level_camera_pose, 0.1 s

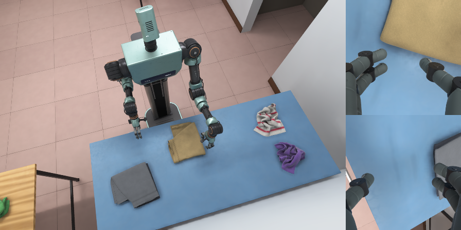R -295 1329 452, 9 91 -41, 15 -42 -89, 85, tips 0 -52 146, 12 51 147, -12 50 147. L 191 1365 381, -15 98 -8, -50 -1 87, 46, tips 0 32 146, 12 -31 147, -12 -31 147. Base. Camera 2301, -3 91 40, 100 4 0
R426832363509591459515458411085t500500500i500500500m500500500 L548841345485598492450499587046t500500500i500500500m500500500 B500500500

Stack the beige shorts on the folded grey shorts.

Ri500499500 L548842344485599494464501593047
